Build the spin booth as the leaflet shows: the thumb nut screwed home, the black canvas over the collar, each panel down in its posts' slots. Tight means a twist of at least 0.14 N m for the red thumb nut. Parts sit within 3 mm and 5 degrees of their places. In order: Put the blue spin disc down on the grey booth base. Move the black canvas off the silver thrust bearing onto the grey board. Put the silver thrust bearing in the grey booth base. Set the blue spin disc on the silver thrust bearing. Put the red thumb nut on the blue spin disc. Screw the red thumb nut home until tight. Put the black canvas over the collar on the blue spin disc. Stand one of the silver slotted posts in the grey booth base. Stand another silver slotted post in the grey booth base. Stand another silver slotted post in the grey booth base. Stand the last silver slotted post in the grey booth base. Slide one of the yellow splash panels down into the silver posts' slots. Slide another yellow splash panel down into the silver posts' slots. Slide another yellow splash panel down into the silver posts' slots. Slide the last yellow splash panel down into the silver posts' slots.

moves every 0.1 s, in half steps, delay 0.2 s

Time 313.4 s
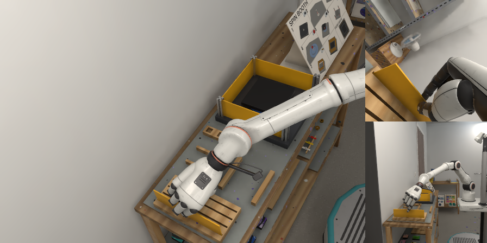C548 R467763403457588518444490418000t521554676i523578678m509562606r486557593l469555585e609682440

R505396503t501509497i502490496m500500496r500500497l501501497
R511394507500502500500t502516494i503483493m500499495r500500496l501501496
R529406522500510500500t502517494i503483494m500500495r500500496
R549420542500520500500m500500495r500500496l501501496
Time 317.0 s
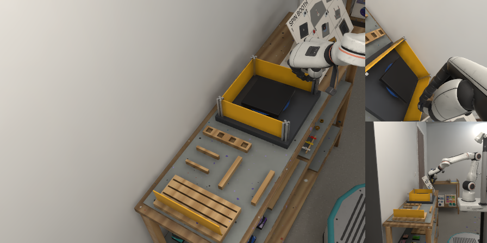C548 R573731499517590539418491557000t521558676i524573678m509564589r485561579l469559572e694658449

R452512452500478500500t500489500i498513500m500496511r500497511l501497510
R437514440500472500500t500489501i498513501m500499512r500498507l501498506
R431516432502468501500m500500508
R429516430499466502500m500500503r500500503l501500502
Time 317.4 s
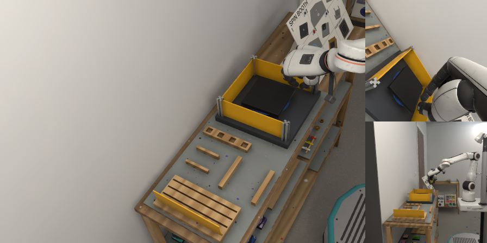C548 R565733491513590541412491547000t521552676i523581677m509561598r486558588l469556579e691657451

R427516429499466504500m500500502l501499503
R427518429499466504500r500500503l500500502
R429518432499466502500r500500503l500500502
R427516429498466501500
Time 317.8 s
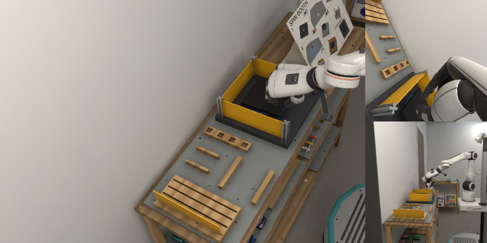C548 R548737476503589545403491524007t521546677i522587678m509561604r486557592l470555583e682655452

R429516432497466503500
R429516432499466504500
R429516432499466504500
R427516431497466503500
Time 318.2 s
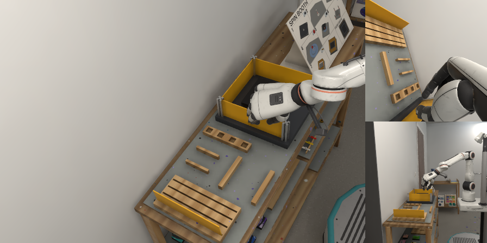C548 R532741461492589544400491499007t521546677i522587678m509562605r486557594l469556584e670655451

R429514432497466503500
R427514431499466504500
R426514433498466506500
R428514434497466505500
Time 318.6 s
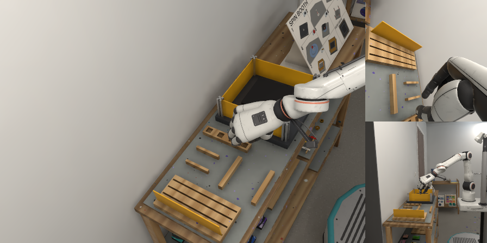C548 R515745445481589541404492475007t521546677i522587678m509562605r486557594l469556584e657656449

R428514434497466503500
R426514433499466504500
R424514433499466504500
R426514435499466504500
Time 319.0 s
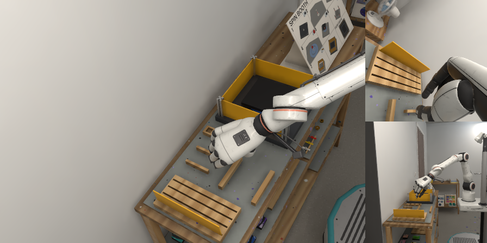C548 R498749430472589536413492452007t521546677i522587678m509562605r486557594l469556584e643660446

R426514435497466503500
R428514436497466503500
R430512436497466505500
R433512439497468505500
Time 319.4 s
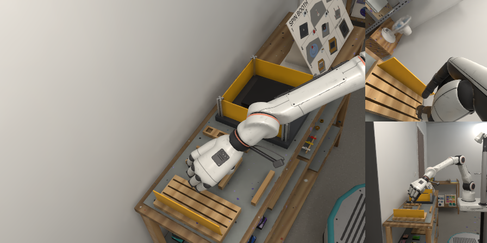C548 R481753415464589528427492432007t521546677i522587678m509562605r486557594l469556584e626668443

R451514456497478503500
R468514471497484503500
R487506486
hold
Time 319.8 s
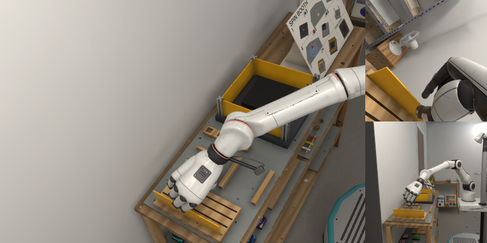C548 R468757403459589521442492419007t521546677i522587678m509562605r486557594l469556584e611679440

hold
hold
R501514502t500502500i500498500
R503530505498500499500t500504499i500495499r500500499
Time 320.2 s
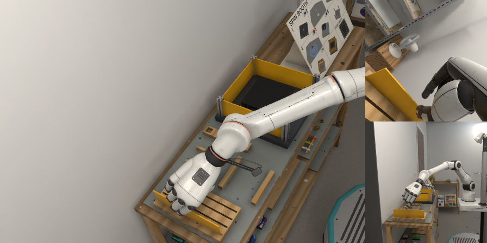C548 R467758402457588519444490418007t521546677i522587678m509562605r486557594l469556584e609681439

R505538505t500502500i500498500r500499500
R505532503t500504499i500496499m500500499r500500499
R504520501t500500501i500501500m499500500r500500501
hold
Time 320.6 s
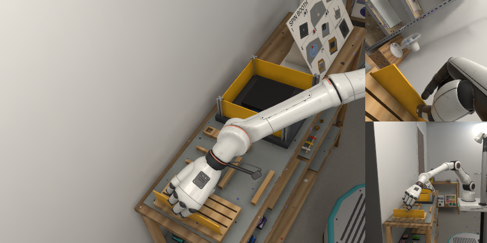C548 R467765403457589518444490418003t521549676i522584678m509562605r486557594l469556584e609682440

Rm500500501
Rt500499500
Rt500504500i500499501
Rt500506500i500497501
Rt500506500i500495500
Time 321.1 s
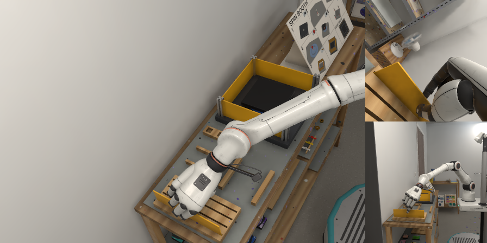C548 R467766403457589518444490418003t521549677i522584678m509562606r486557594l469556584e608683440

Rt500506500i501493500
Rt500506500i501493500
Rt500501500i501494500
R504498501t500507497i501493497m500500499r500500498l501500499
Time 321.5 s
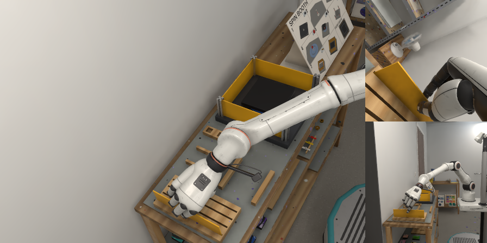C548 R467766403457589518444490418000t522555677i523579679m509562606r486557594l469556584e608683440

Rt501513494i502487494m500499495r500500496l501501496
Rt502521492i503485493r500500496
R505498505m500500495r500500496l501501496
R508496508i503483493m500500495r500500496l501501497
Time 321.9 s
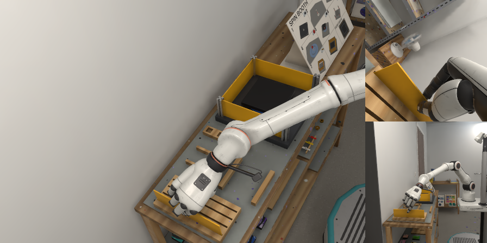C548 R467766403457589518444490418000t521555677i523575679m509561603r486557591l470556582e608683440

Rt502518494i503481493r500500496l501501497
Rm500500496r500501496l500501497
Rm500500496r500501496l500500497
Rm500500496r500501496l500501497
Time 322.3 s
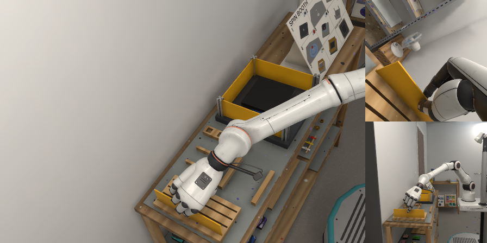C548 R468767404457589518444490418000t522558676i524577679m509561597r486557587l470558578e609682440

R504494501t501517494m500500496r500501496l500501497
R503482503
R501468502m500501497r499502498l500501498
R502460501
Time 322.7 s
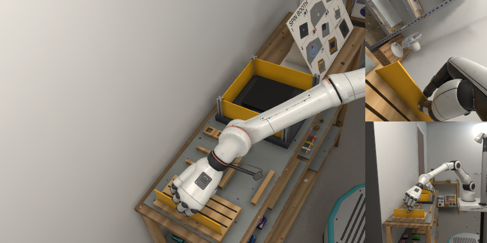C548 R468766404457589518444490418000t522558676i524577679m509561592r486558582l469559574e609682440

R504466501m500502498r499502498
R504478501
hold
hold
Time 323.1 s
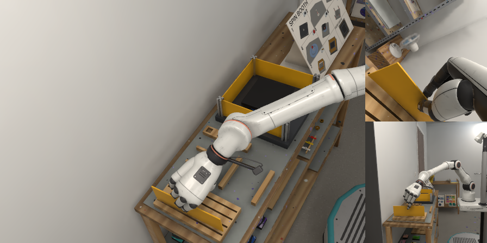C548 R468759404457588518444490418000t522558676i524577679m509563589r485560580l469560572e610680440

hold
R502474501
R502448501
R504418501
R507402504
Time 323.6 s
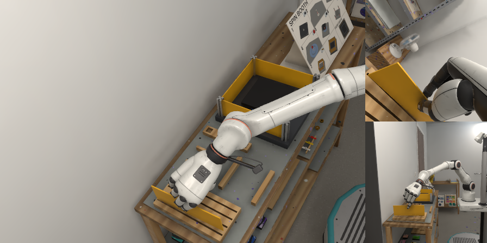C548 R468757404457589518444490418000t522558676i524577679m509564589r485560580l469560572e610680441

R523396516500508500500
R539410533500516500500
R560442549498526499500t502517494
R574472565498532499500
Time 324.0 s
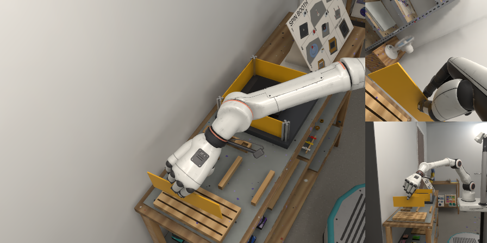C548 R469738406457588519442490419000t522558676i524577679m509564589r485560580l469560572e615676441

R581492569500534500500
R583498571502536501500
R583502571502538499500
R583500571501538498500
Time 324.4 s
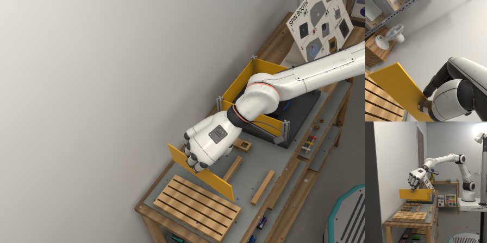C548 R484730419462589526426487434000t522558676i524577679m509564589r485560580l469560572e632664445

R584500574501538498500
R584500575502538499500
R582502573503536497500
R582502573503536497500
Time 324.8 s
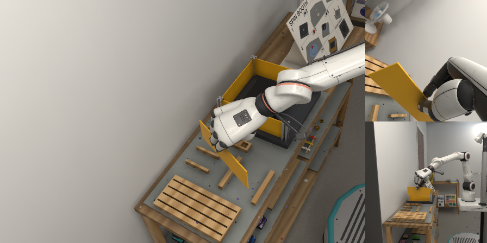C548 R502730435469589535411486457000t522558676i524577679m509564589r485560580l469560572e651657448

R582500575503538497500
R580500574501538498500
R580502573501538498500t503517495
R582502575501538496500
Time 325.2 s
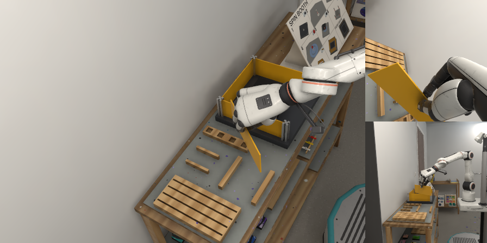C548 R520730451479589541403486482000t522558676i524577679m509564589r485560580l469560572e666655451

R582500575503538497500
R580502574503538497500
R582502575501538498500
R581502577501538498500
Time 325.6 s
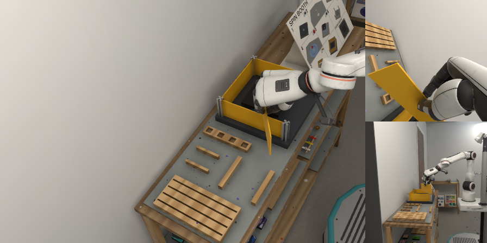C548 R538730467491589545402485509000t522558677i524577679m509564589r485560580l469560572e679655452

R581500577501538496500
R579502576501538496500
R578502574501536496500
R573502569501534496500
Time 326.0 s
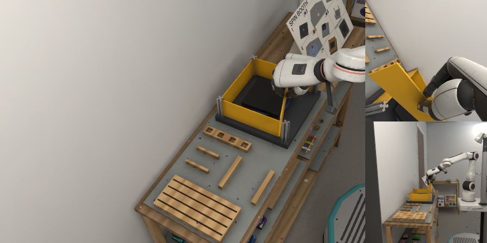C548 R556730483503590545408485536000t522558677i524577679m509564589r485560580l469560572e689657453

R555508551502526499500
R535516532502518499500
R519514515
hold
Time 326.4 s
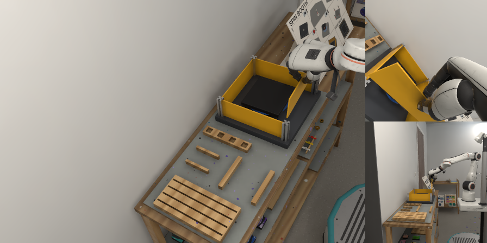C548 R571730497512590542419485557000t522558677i524577679m509564589r485560580l469560572e695658451

hold
hold
R501500502501500498500
R501500502
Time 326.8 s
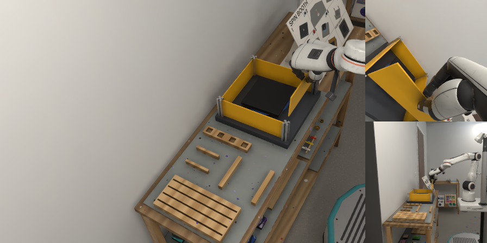C548 R574732499515589542421485560000t522558677i524577679m509564589r485560580l469560572e695658450

R499508502t504517494
R499518504
R501518504
R501510504
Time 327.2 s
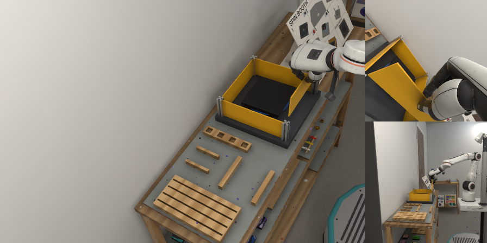C548 R574733499516589542421485560000t522558677i524577679m509564589r485560580l469560572e695658450

R499506502
R499508502
R499508502500502500500
R501508504
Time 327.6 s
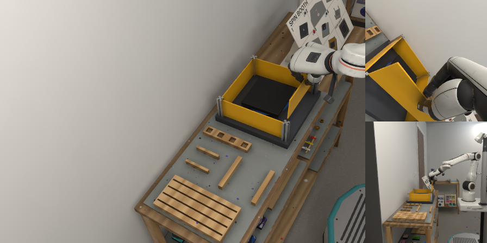C548 R573736500516589542421485560000t523558677i524577679m509564589r485560580l469560572e694658450

hold
hold
hold
R502502499
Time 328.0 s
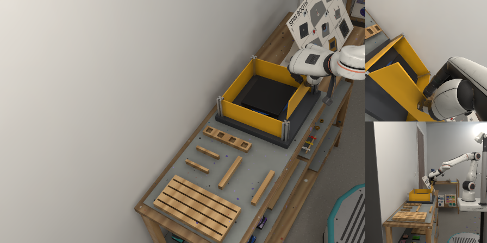C548 R573738500516589542422486560000t523558677i524577679m509564589r485560580l469560572e692657450

R504506499
R504508501
R499508504
R497508503
